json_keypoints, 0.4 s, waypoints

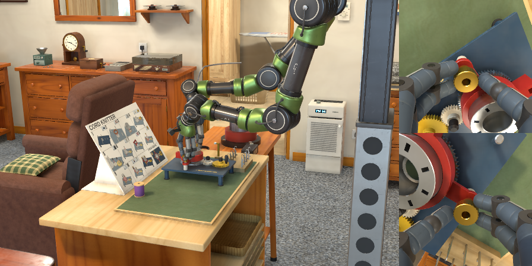R 588 -96 121, -7 9 -99, 60 -79 -12, 21, tips 0 -21 146, 12 17 147, -12 17 147. L 587 55 122, 9 -7 -99, 78 -62 11, 21, tips 0 22 146, 12 -16 147, -12 -16 147. Base. Camera -162 1936 795, 33 -90 -28, -94 -34 -1
{"right": {"points": [596.2, -107.3, 240.5, 575.4, -79.8, 123.7, 600.3, -112.4, 118.9], "thumb": [0.0, -21.5, 146.0], "index": [11.5, 17.1, 147.0], "middle": [-11.5, 16.8, 147.4]}, "left": {"points": [576.9, 63.9, 241.1, 603.3, 42.4, 124.2, 571.3, 67.9, 119.6], "thumb": [0.0, 22.1, 145.8], "index": [11.5, -16.2, 147.0], "middle": [-11.5, -16.3, 147.1]}, "base": [0.0, 0.0, 0.000]}

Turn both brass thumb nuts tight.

{"right": {"points": [590.3, -109.8, 240.8, 586.4, -84.1, 123.1, 589.5, -106.3, 120.3], "thumb": [0.0, -8.3, 141.5], "index": [11.5, 9.3, 143.2], "middle": [-11.5, 7.9, 143.0]}, "left": {"points": [581.7, 67.5, 241.0, 591.6, 43.0, 123.4, 582.5, 64.6, 120.5], "thumb": [0.0, 13.7, 142.7], "index": [11.5, -11.9, 144.0], "middle": [-11.5, -10.5, 144.1]}, "base": [0.0, 0.1, 0.000]}
